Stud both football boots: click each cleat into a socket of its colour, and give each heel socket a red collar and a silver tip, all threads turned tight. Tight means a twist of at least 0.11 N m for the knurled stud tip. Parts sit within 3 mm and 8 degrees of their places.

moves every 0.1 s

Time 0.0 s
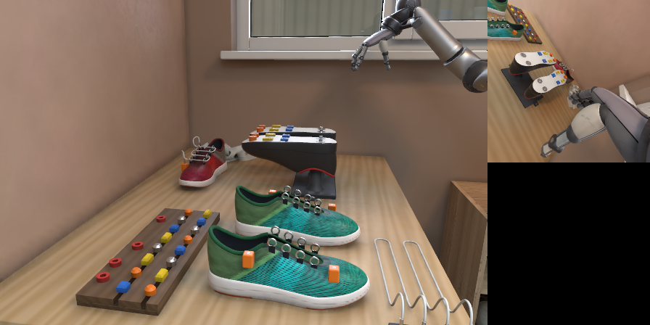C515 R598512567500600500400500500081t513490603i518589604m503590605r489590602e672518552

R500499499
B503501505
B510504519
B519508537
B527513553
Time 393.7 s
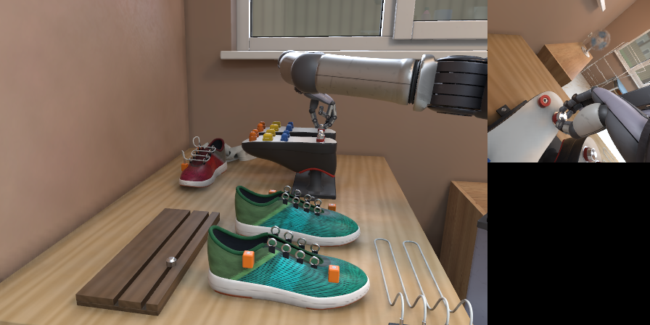C515 R557552544500600501599500485011t512526604i520550606m505550605r492536547e537511470

hold
hold
hold
R500499499500499500500t502505499i499496499m500497499
R500499499500497500500t499500500i500499500m500499500
R500499499500495500500t500499500i500502500m500502500
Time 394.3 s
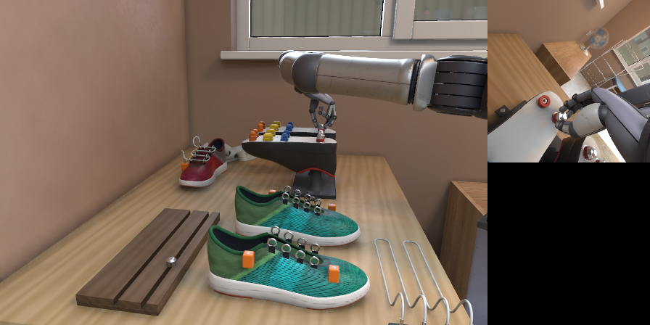C515 R557552544500600500599500485012t512526604i520551606m505550605r492536547e538511471

R500499499500490500500t500497500i500503500m500503500
R500499499500473500500t501496500i500504500m500504500
R500499499500453500500t501495500i500507500m500506500r500499502
R500499498500438500500t500498500i500505500r500499504
R500498497500432500500t500499500r500498505
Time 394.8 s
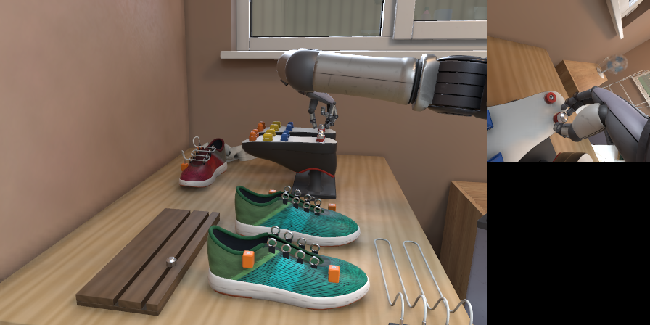C515 R557552545499600500596501529024t512521604i520558606m505557605r492535549e533508461

R501498498500432499500r500499505
R501498499501434499500r500499504e501458475
R502498500501438499500r500500503
R502498499502442499500
R503499500502446499500e529441513
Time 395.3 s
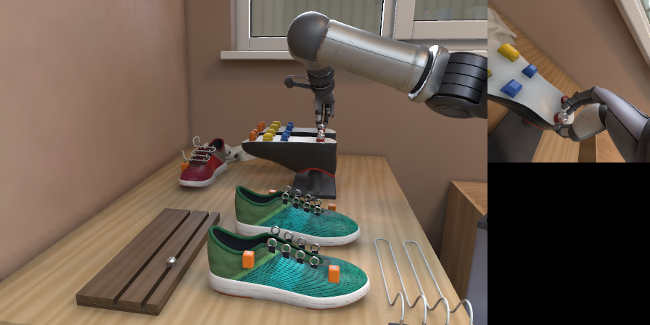C515 R556552544499600499535501594025t512520604i520558606m505558605r492534555e534490451

R503499499501448499500
R503500500501448499500e523475524
R501500500501445499500e516493528
R500499500501439499500
R500499500501434500500t500505500i500493499m500495500e514513541
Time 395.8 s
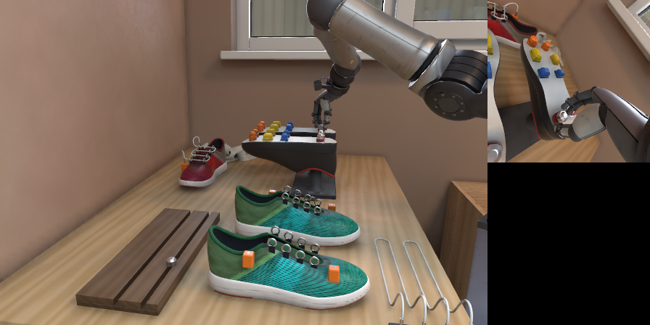C515 R557552544500600499461501592025t512520604i520558606m505558605r492534555e543479461

R500499500501430500500e509531545
R501499499501440501500t500505500i500493500m500495500e505538540
R500499498501461500500t500504500i500495500m500495500
R500499497500483500500t500499500m500495500
R500499497500498500500i499500500m500495500
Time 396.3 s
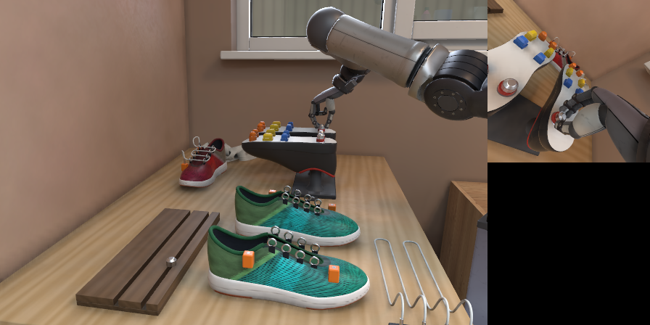C515 R557552545500600500410500545014t512525605i521551606m505551605r492534555e545489474

R500499498500513500500t500502500i499499500m500499500
R500499498500535500500t501507499i499496499m500498499
R501499498500554500500t501511497i499493498m500496497r500500498
R500499498500566500500t501509498i499494498
R500499498500567500500t502509498r500500497
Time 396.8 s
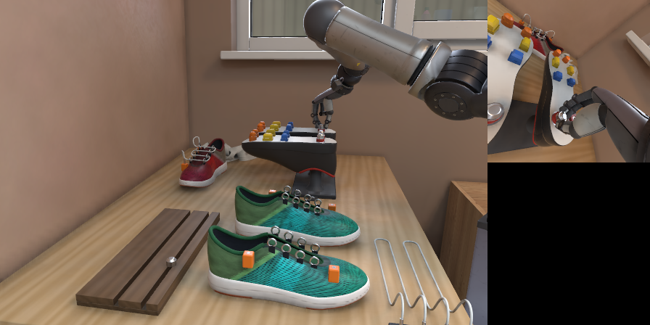C515 R557552545500600499441501581011t511526604i520550606m505549605r492534554e542485465

R500499498501563500500t503509497i499494498m500495498
R500499498501559500500t503511497i499493498r500500498e482512468
R500499498501555500500r500500498
R499499499501553500500i498492497r500500498
R499499499501554500500t503510497r500500498
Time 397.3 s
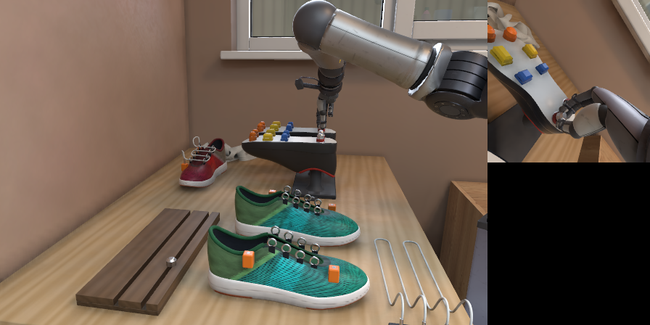C515 R557552544499600499521501598011t511527604i521550606m505550605r492534551e535489452

R499499499500558499500
R499499499500564499500t504510497r500501498
R500499499500568499500
R500499499500571499500
R500499499500571499500
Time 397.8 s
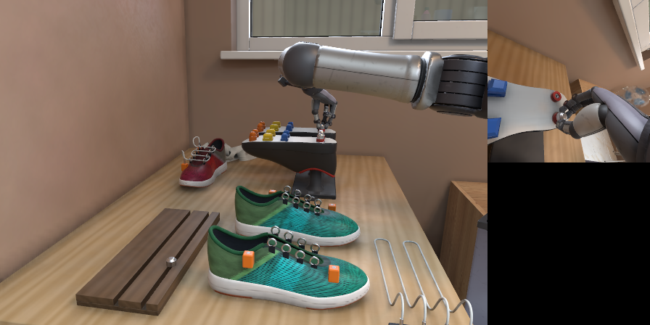C515 R557552544499600500589501546011t511527604i520550606m505550605r492535548e532507457

R500499499500568499500t505511497r500501499
R500498499500549499500
R500498499500528499500
hold
hold
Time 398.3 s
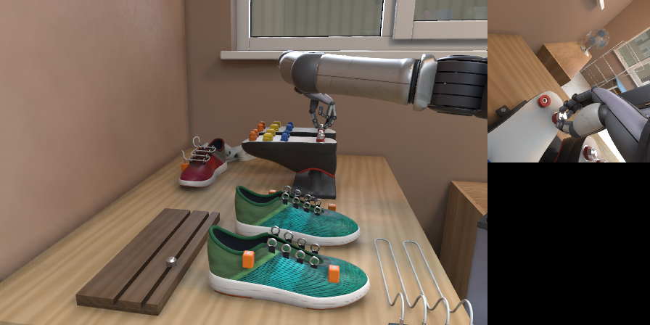C515 R557552544500600501599500485011t511527604i520550606m505550605r492536547e537511471

hold
hold
R500499499499499500500t503505499i499496499m500497499
R500499499500497500500t500501500i500500501m500499500
R500499499500495500500t500499500i500502500m500502500
R500499499500490500500t500497500i500502500m500503500
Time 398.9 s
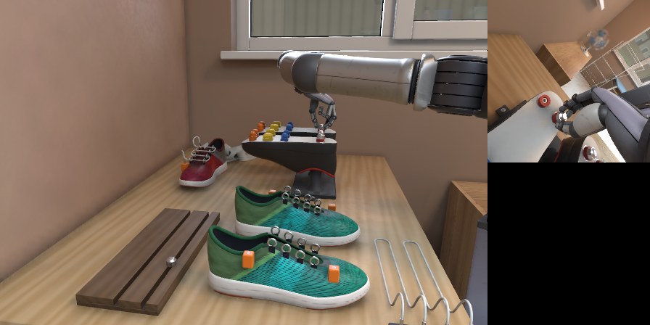C515 R557552544500600501599500486013t511525605i520552606m505551606r492536547e537511470

R500499500499475500500t500496500i500504499m500504500
R500499499500457500500t501494500i500507499m500507500r500499502
R500499498500444500500t501497500r500499504
R501498497500438500500i500503500m500503500r500499504
R501498498500437500500r500499505
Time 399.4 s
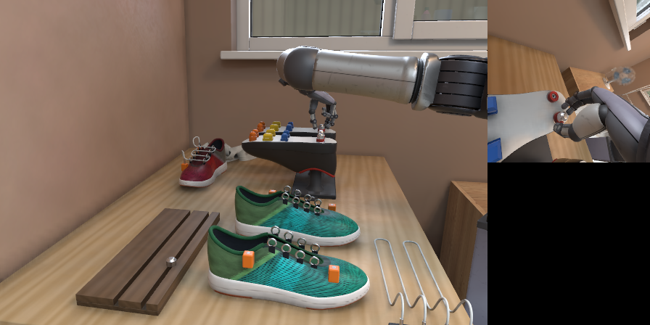C515 R557552544499600500591501542025t512520604i520559605m505558606r492535551e532507458

R502498499501437499500r500499504e498465473
R501498500501440499500
R501498499501443499500t501501500i499499500m500499500r500500502
R502498499501446499500t501505500i499494500m500494500e524443508
R503499499501448499500
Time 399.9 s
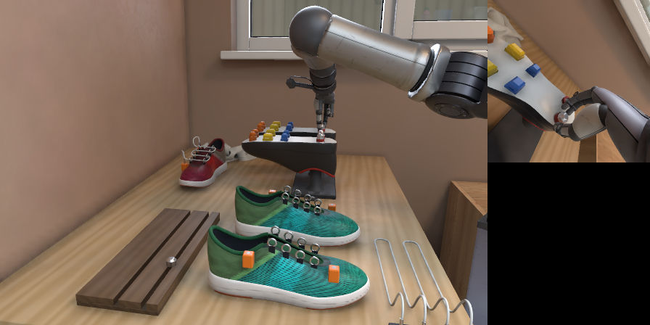C515 R556552544499600499536501593024t512521604i520558605m505557606r492534555e535488452

R503499500502453499500t500505500i500494500m500494500
R502500500501468499500t500504500i500494500m500499500
R501499500501484499500t500504500i500496500
R500499499500497499500t500503499i500498499m500497499
R500500499500506500500t500507497i499497498m500495498r500500499
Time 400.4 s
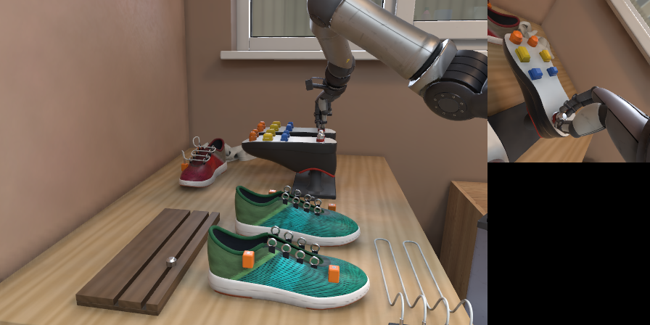C515 R557552544500600500488500599013t513526605i520551606m505552606r492534555e542478457

R500500499500520500500t500511496i499495497m500493497r500500497
R500499499500534500500t500509497i499496498m500496498
R499499499500545500500t500507498i500497499m500497499r500500498
R500499499501551500500r500500498
R500499499501555500500t502507498r500500498
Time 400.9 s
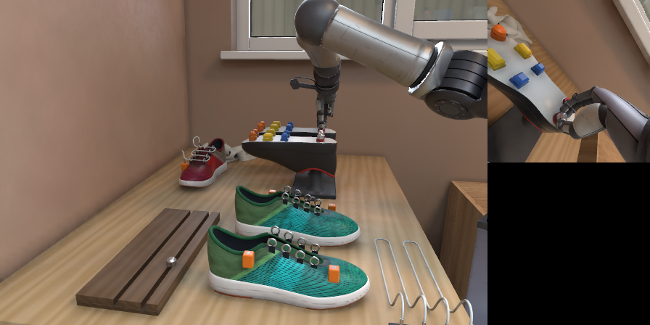C515 R557552544500600499531501595012t511527604i520551605m505552605r492534552e535488452

R501499499501560500500t503508498i499496499m500495498r500500498
R501499499500563500500t503509498m500494498r500500498
R501499499500565500500t503510497i499495498r500500498
R501499499500565500500r500501498
R501499499501565500500r500501498
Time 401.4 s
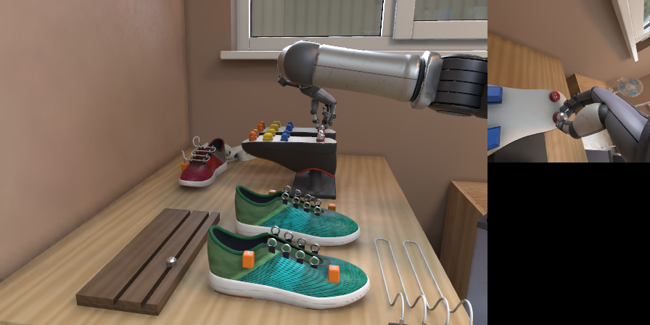C515 R557552544499600499593501538011t512527604i520551605m505552605r492534549e532506459

R501499498501559499500i499495499m499494497
R501499498500541499500t503507498i499497499r500501499
Ri499497500
Rt505507498m500495498r500501499
hold
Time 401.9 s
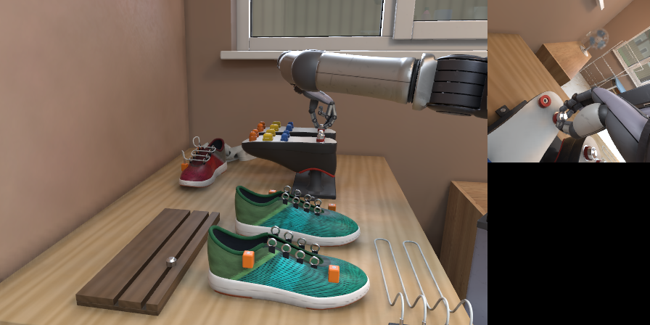C515 R557552544501600500599499485011t511527604i520550605m505551605r492536547e538510471

Rt504508498i499496499
hold
Rt501504499i499498499m500498499
R500499499500499500500t500499500i500501500m500501500
R500499499500496500500t500498500i500502500m500502500
R500499498500493500500t500497500i500503500m500503500
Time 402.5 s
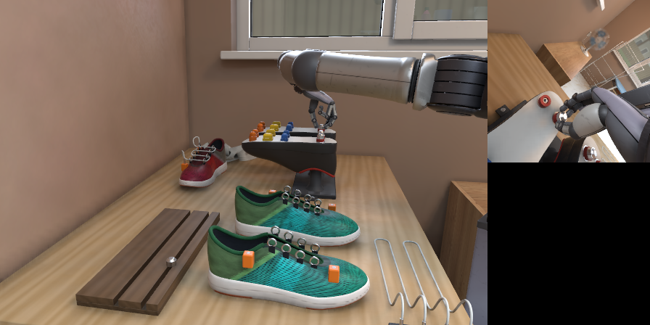C515 R557552544500600500599500487015t512525604i520552606m505552605r492536547e538509471

R500499498501479501500t500496500i500504500m500504500
R500499499501461501500i500506500m500505500r500499503e483498467
R500499499500445500500t501498500r500498505
R501498498500438499500t501502500i500498500m500499500r500498508
R501498498500435499500t501505501i500494500m500496501
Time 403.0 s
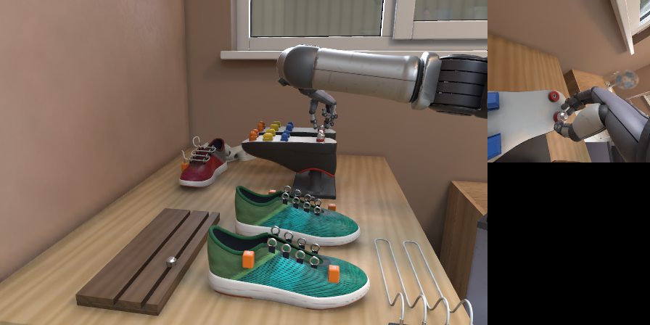C515 R557552544499600499589501547021t512523604i520556606m505556605r492534553e532507459

R501498499501435499500
R502498499501450499500t500505500i500494500m500495500
R502498499502471499500t500506500i500499500m500498500
Rt500504499
Rt500508497i499495498m500496498
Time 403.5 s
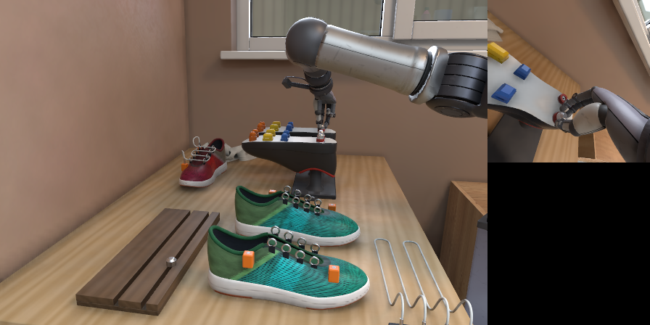C515 R557552544499600500553500585013t513527605i521552606m505553606r492534555e532496451

R501499500500501500500t501516494i498489497m500492496r500500498
R501499500500503500500t502524490i497486495m500488494
Rr500500497
R501499499500504500500t502524490
R501498499500510500500r500500498
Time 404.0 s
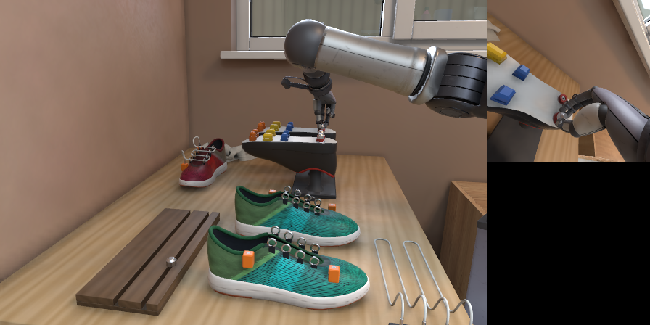C515 R557552544500600500555500583010t513528604i520550605m505551605r492534552e532497451

R501498499500519500500r500500498
R501499499500527500500
R501499499500532500500r500500498
R502499499500533500500t505523490i498489496r500500498
R502498498500534500500t505518493i499492497m499491496r500501498
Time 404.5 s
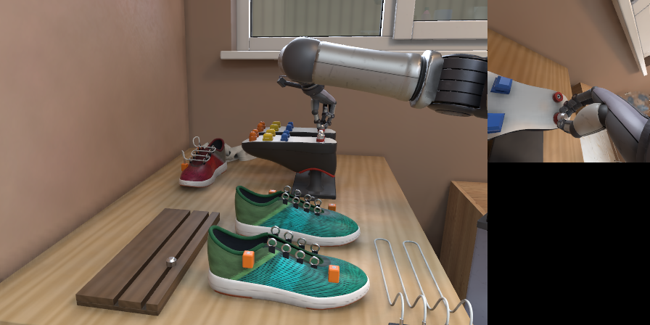C515 R557552545500600500583500556009t509528604i520549605m506552605r492534549e531504454

R502498498500534500500
R502498498500534500500t507520493i498492497m499489496r500501499
R502498498500533500500t508522491i497490496m500488495r500501499
R502499498500533500500t508524490
R502499498500533500500t509524490r500501499
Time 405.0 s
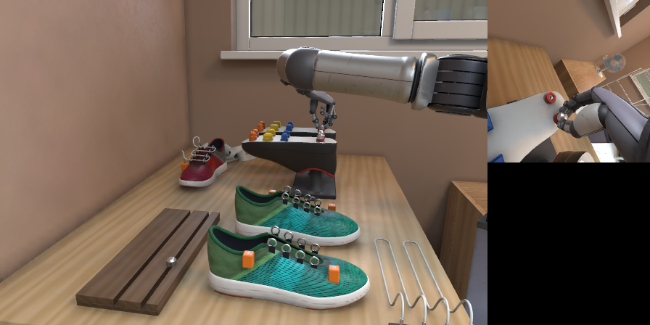C515 R557552545500600500599500512009t509528604i520549605m506552605r492536547e534508463

R501499497500534500500i498490496m499487494
R501499497500526500500t511524490
R501499497499516500500
hold
R501498498500502501500t513524489
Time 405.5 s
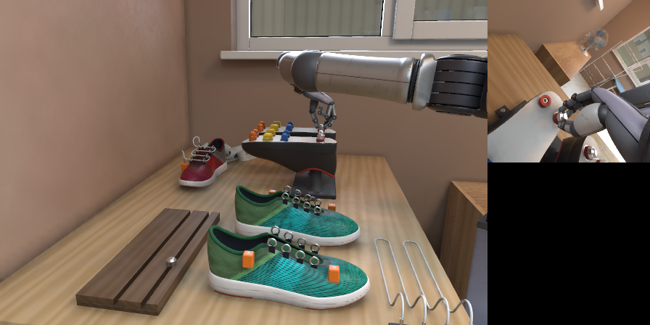C515 R557552544501600500599499485008t508529604i521548605m505551605r492536547e538510471

hold
hold
R501499498500499501500t509516495i497493498m499492497
R501499498500498501500t502504499i499498499m500498499
R501499498500496501500t500499500i500501500m500501500
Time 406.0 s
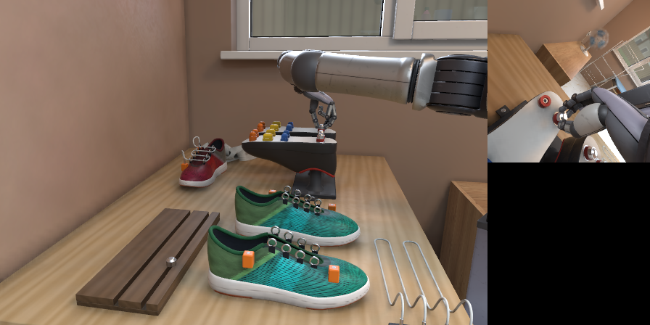C515 R557552544500600500599500485010t508527604i521549605m505551605r492536547e538510471

R501499498500490501500t500498500i500502500m501503500
R500499499500473500500t501498500i500503500m500504500
R500499499500456500500t501496500i500505500m500505500r500500501
R500499499500442500500t503494500i500507500m500504500r500499504e481492456
R500499498500437500500t505505500i499496500m500495500r500498509
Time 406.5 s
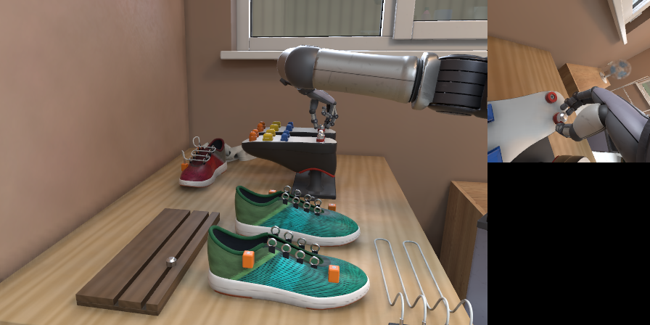C515 R557552544499600500594501535022t509522604i521556605m505557605r492535549e533508461

R500499498500435499500t504506500i499495500m500495500
R501498498501438499500i499494500m500494500
R502498499501455499500t501501500i499499500m500499500
Rt500508498i498495498m500495498r500500499
R501499500501492499500t501517494i498490496m500491496r500500497
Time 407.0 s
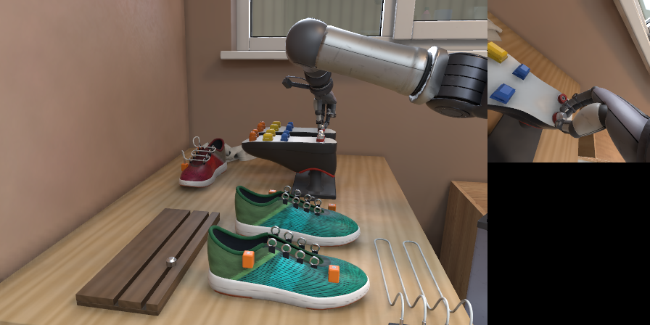C515 R557552544499600500553501585012t513527605i520551605m505551605r492534555e532496451

R500499499500500499500t502524490i498487495m499489495
R500498499500502500500t502523490r500500498
R501498499500503500500t502523490r500500498
R501498499500503500500m500489495r500500498
R501498499500505500500t502522491r500500498
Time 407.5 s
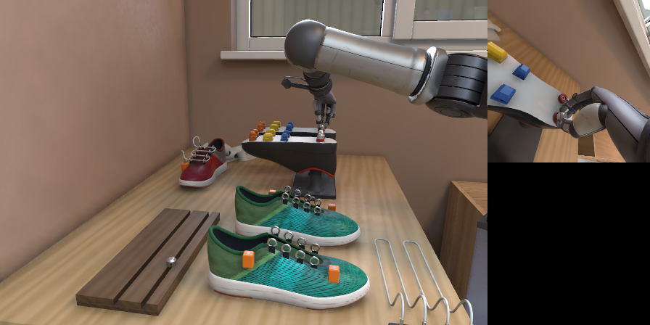C515 R557552544500600500555500584010t512528604i520550605m505551605r492534551e532497451

R501498500500513500500
R501498500501522500500r500500498
R501498499501529500500
R501498499500532500500
R501498499500533500500r500501498
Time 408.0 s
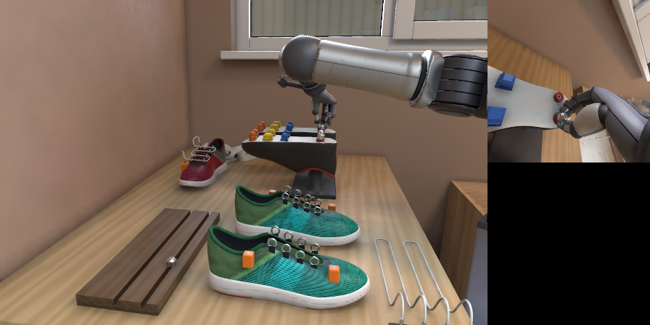C515 R557552544500600500576500565009t510528604i520549605m505551605r492534549e531503453

R502498499500533500500
R502498498500534500500t507522491m499488494
R502498498500534500500
R502498498500534500500t510522491m499487494r500501499
R502498497500533500500
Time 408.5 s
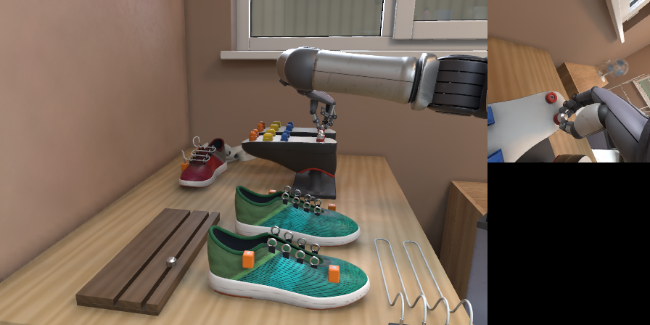C515 R557552545500600500598500519008t505529603i521548604m504551605r492536547e533508462

R501498497500533501500
R501498498500532501500t513522491
R500498498500523500500
R500498499500513500500t515522491i497489496m500491495
hold
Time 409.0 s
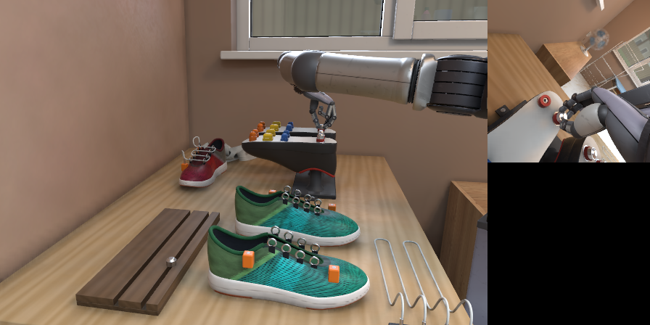C515 R557552544501600500599499485007t505530603i521549605m504550605r492536547e538510471

hold
hold
R501498499500497500500t512516494i497491496m500493496
R501498499500494500500t504506499i499497499m500497499
R501498499500489500500t500499500i500501500m500501500
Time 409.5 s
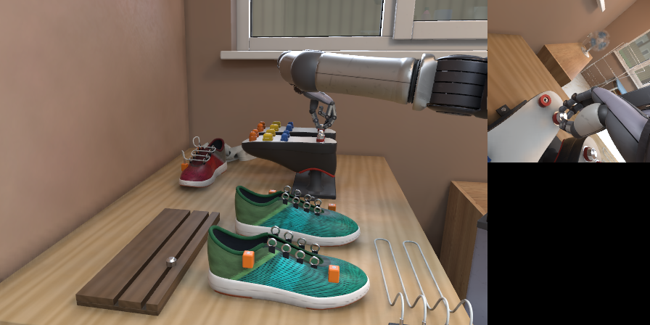C515 R557552544500600500599500488008t505529603i521549605m504550605r492536547e537510470

R501498499500483501500t500498500i500502500m500502500
R500499499500467501500t501497500i500503500m500503500
R500499499500450501500t501497500i500504500m500504500
R500499498500438500500t505493500i500507500m501507500r500499504e483486456
R500499497501433499500t508504501i499496500m502497500r500498509
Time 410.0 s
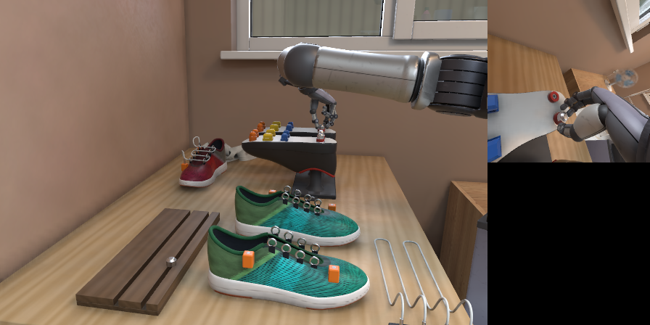C515 R557552545498600499593502536018t506524603i521555605m504555605r492536548e532507459

R501499498501434499500t506504501i499495500m501496501r500498508
R501498499501436499500
R502498500501452499500t501505500i499499500m500501500
Rt501507498i499496499m500496498
Rt501515494i498492497m500491496r500500498
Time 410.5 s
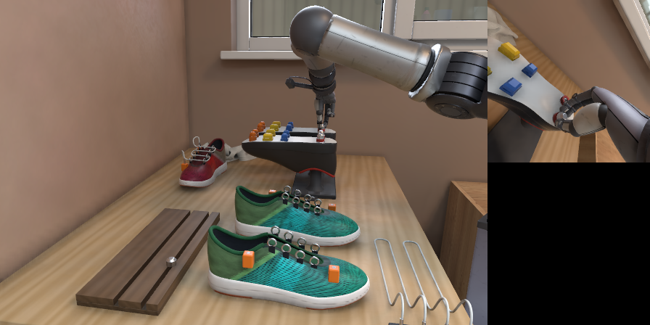C515 R557552544499600500539501592012t514527605i520551606m505552605r492534555e534491451

Rt501523490i498488496m500488495
R501499499500501499500t500519492i498491496m500492496r500500497
R501498499500503500500t499517494i499493498m500493497
R501499499500503500500t500519492i498492497m499492496r500500498
R502499499500504500500t499516494i499493498m499493497r500500498
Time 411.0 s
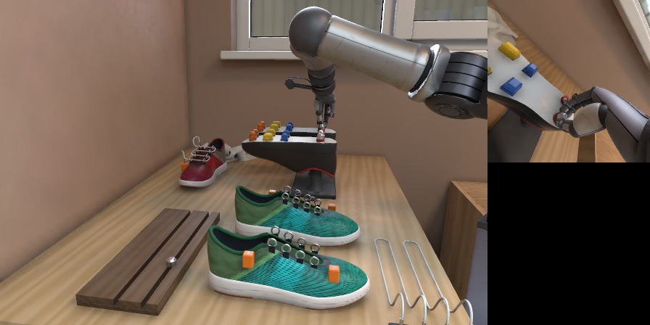C515 R557552544500600500541500591010t513528604i520550605m505552605r492534552e534491451

R502499499500509500500r500500498
R502498499500518500500t500519493i498491497m500492496r500500498
R502498499500526500500t500521491i498490496m500490495r500500498
R502499499500530500500t501522490r500501498
R502499499500532500500t502522491m500489495
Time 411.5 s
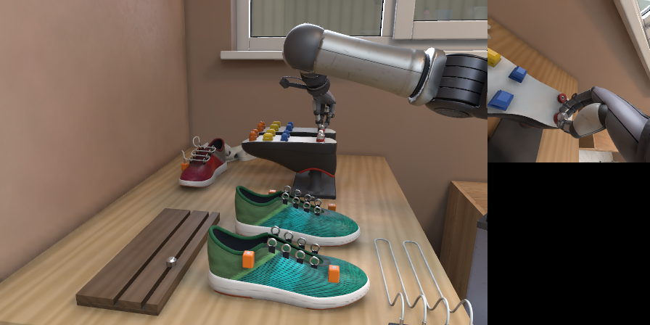C515 R557552544500600500565500576009t510529604i521549605m505552605r492534548e532498451

R502498499500532500500r500501499
R503498499500532500500t505522491r500501499
R503498498500532500500
R503498498500532500500
R503498498500532500500
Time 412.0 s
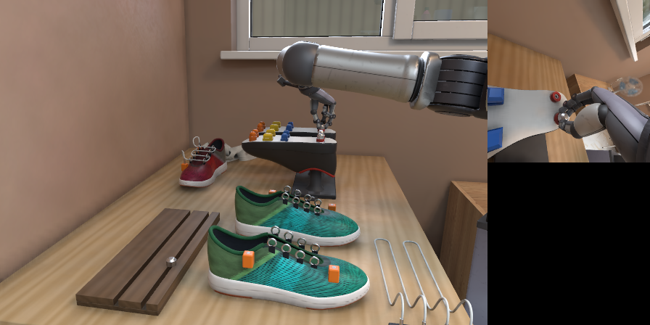C515 R557552545499600500591500541008t506529603i521547604m505553605r492536547e532506457

R503498497500532499500t509522491i498494497m499487494r500501499
R503498497500532499500
R502498496500526500500t512521491i498495498
R502498497
Rt514521491i497493497
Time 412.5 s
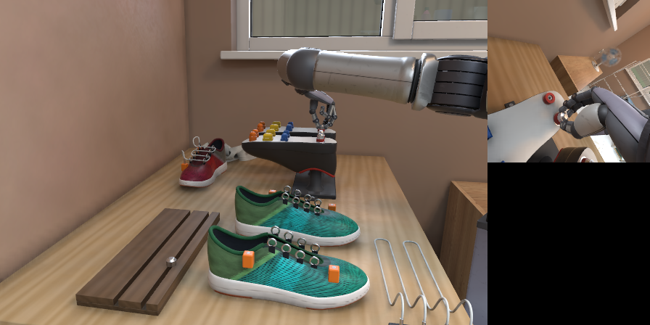C515 R557552544500600500600500508007t505530603i521549605m505552605r492537547e535509465

hold
hold
R501498498499496500500t513519493m500490496
R501498498500490500500t506509498i499496499m500496499
R501498498500483500500t499500500i501500500m500501500
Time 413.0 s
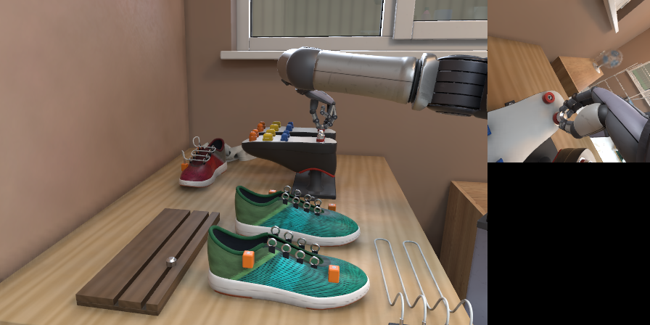C515 R557552544500600500599500514009t506529604i521550605m505551605r492537546e534508464

R501498499500478500500t500499500i500502500m500502500e493499484
R501499499500477500500t500498500i500503500m500503500
R501499499500480500500t500497500i500504500m500504500
R501499499500487500500t503492500i500507500m500506500r500499503
R500499499500493500500t505492500i499506500r500499504
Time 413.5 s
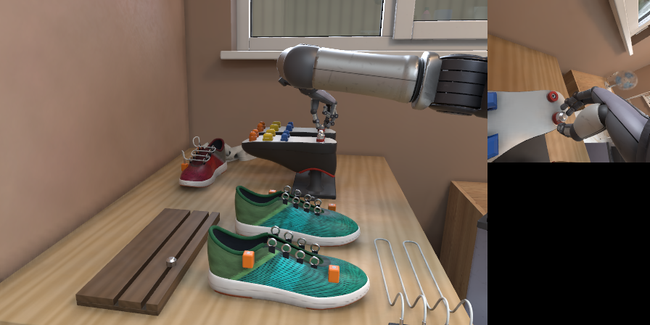C515 R557552544500600500592500539022t508522604i521557605m505557605r492536548e532507458

Rt505495500r500499504
Rr500499505
Rm501500500
Rt501500500r500499504
R501498499
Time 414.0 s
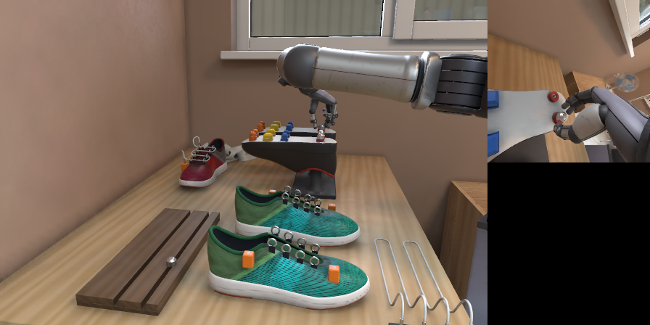C515 R557552544500600500591500541027t512519604i520559605m506559605r492534555e532507458

R500495499
R500491499
R500486499
R496479493500499500500
R489471482500497500500
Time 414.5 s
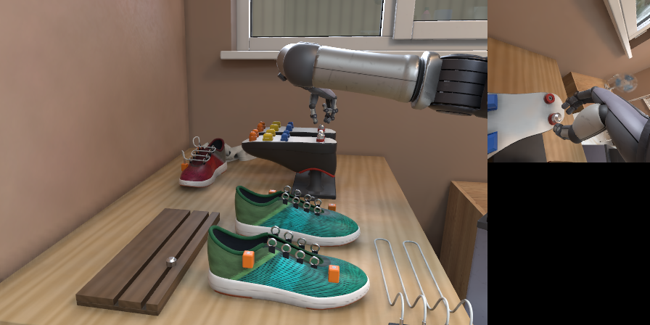C515 R556547544500600500591500541027t512519604i520559605m506559605r492534555e532506458

R478468465500493500500
R467469449500488500500
R458475437500484500500
R454481431500482500500e495498425
R453487429500481500500
